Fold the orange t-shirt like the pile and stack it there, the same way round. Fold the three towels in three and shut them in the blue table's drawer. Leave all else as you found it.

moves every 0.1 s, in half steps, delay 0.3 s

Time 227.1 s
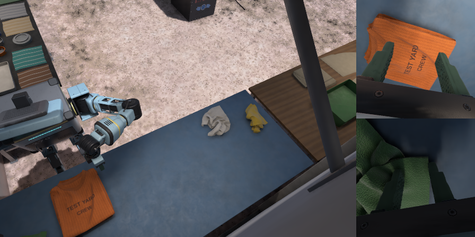C556 R285879287504600494448507585036e222799331 L413799373500600500559500419060e451763438

R500508500
hold
hold
R500508500502500501497
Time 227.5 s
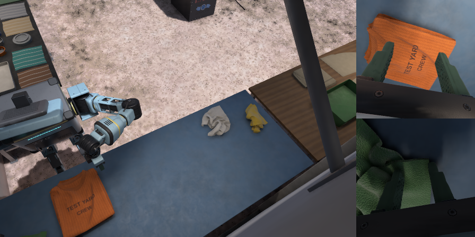C556 R285881286504600494448507585035e223799331 L413799374500600500559500419060e451762438

R501508498
R501508498502500501497
R501508496
R499508497502500501497
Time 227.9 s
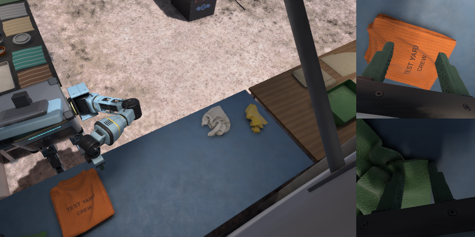C556 R285881286504600494448507585033e223799331 L413799374500600500559500419060e451763438

R501508498
R501508498502500501497
hold
R501508498502500501497
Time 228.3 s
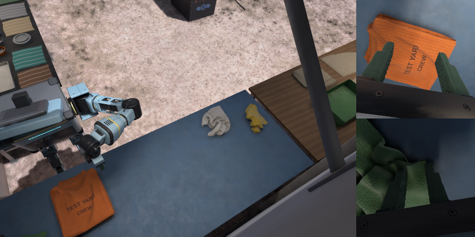C556 R286881286504600494448507585027e224799330 L413799374500600500559500419060e451763438

R501508496
R499508497502500501497
R502508497
R501508498502500501497
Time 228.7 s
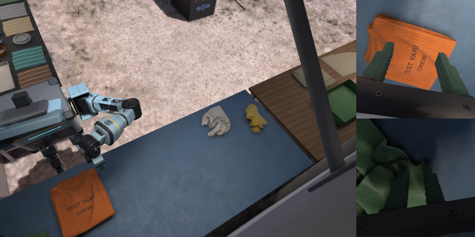C556 R286881285504600494448507585021e224799330 L413799374500600500559500419060e451763438

R499508497
R499508497500500500497
R502508497
R501508498502500501497
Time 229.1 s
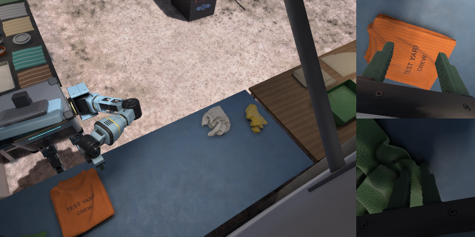C556 R286881284504600494448507585015e225799330 L413799374500600500559500419060e451763438

hold
hold
R497508501502500501497
R497508501502500501495
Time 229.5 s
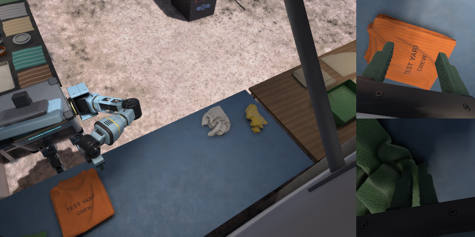C556 R287881284504600493448508585010e225800329 L413799374500600500559500419060e451763438

hold
hold
R500508500500500500500
hold
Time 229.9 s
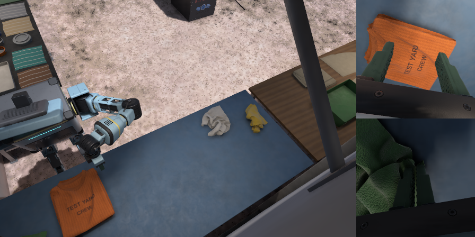C556 R287881284504600494448507585005e225800329 L413799374500600500559500419060e451763438

R498508499500500500490
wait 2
R499500502
R499488502
R502470501
R504450501
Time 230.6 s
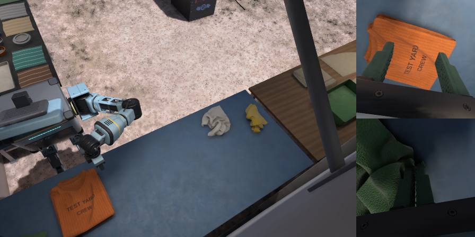C556 R287881284504600493448508585004e225800329 L413799374500600500559500419060e451763438

R507442500
R510440499
R512442500
R514444500
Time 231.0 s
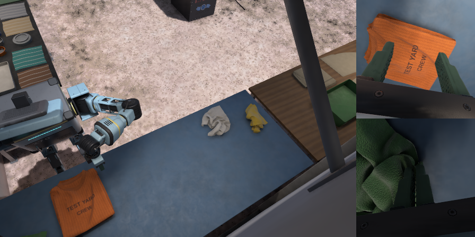C556 R287874284504600493448508585004e224798330 L413799373500600500559500419060e451763438

R514454500503500499500
R513464502
R509480501
hold
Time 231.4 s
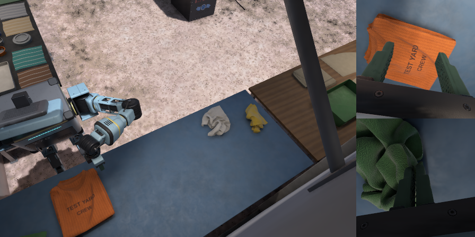C556 R290862284504600493448507585004e224794330 L413799373500600500559500419060e451763438

R500500500
hold
hold
R502482501498500499500 L500502500499498502500
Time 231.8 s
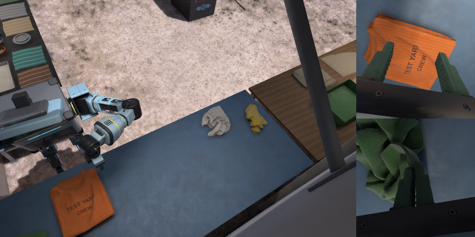C556 R291857284504600494448507585004e225793329 L413799373500600500559500419060e451763438

R504460501495500497500 L502502501497498505500
R506434502491500496500e489476505 L503502502493496507500
R507420504491500496500e488474507 L503502502492496509500
R508412503490500493500e487476508 L503504502492496512500
R509410501490500493500 L502504501492496512500
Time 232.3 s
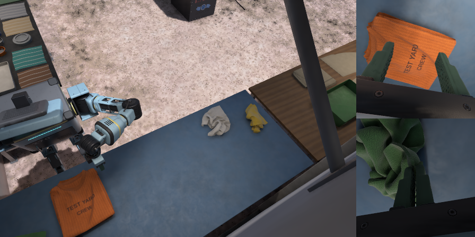C556 R292852284505600492448509585004e224792329 L413799373498600499560500420060e452763439

R509412501490500493500 L500506500491494511500
R512410500490500493500 L501504498491496511500
R511410502490500493500 L503504499492496509500
R512410500488500492500 L501504498492496512500
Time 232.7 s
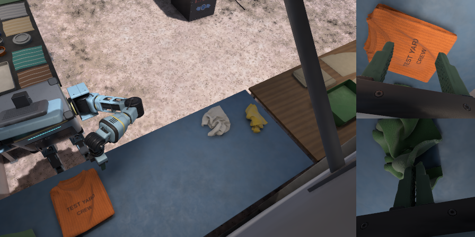C556 R293834285509598485449518584004e221787331 L413800374491599493562500422060e454766443

R512412500487500491500 L499504497492496512500
R512412500484500492500e503476499 L499504497491496511500
R513410499482500491500e498472503 L498504496487496513500
R513408499480500487500 L498506496487496513500
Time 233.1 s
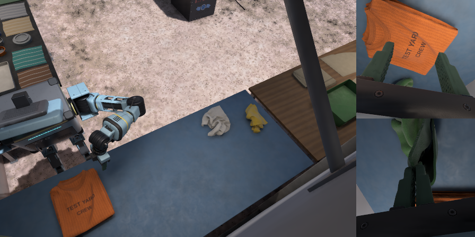C556 R296814285514596477450527582004e221783331 L413801374483598486565500424060e456769448

R514408497478500486500 L499504494487496513500
R514410497477500487500 L498504492488496514500
R514410497477500487500 L498504492486496515500
R515408495477500487500 L500504493486496515500
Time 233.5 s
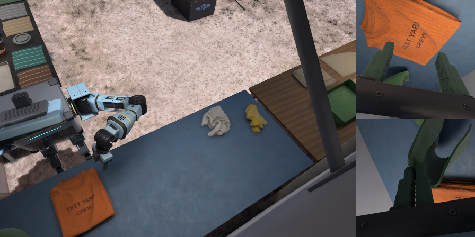C556 R298794285522591465453541578004e222777331 L413802373475594477567499426060e458772453

R515408495477500487500 L500504493487498513500
R515408495477500487500 L498504492487498513500e503512524
R515408495478500486500 L499504490487496513500
R517406497478500486500e514468500 L499504490487496513500
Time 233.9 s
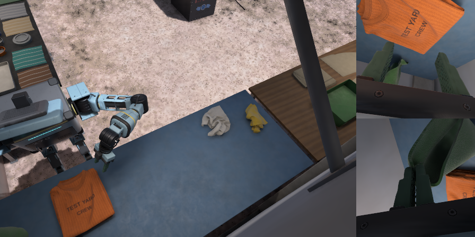C556 R301775284530582451457558570004e224773331 L413803371467588466570499428060e459777458

R515408495477500487500 L499506490487496513500
R518406495477500487500 L500504488486496515500
R518406495478500486500 L500504488486498515500
R516408494476502486500 L500504488488498514500
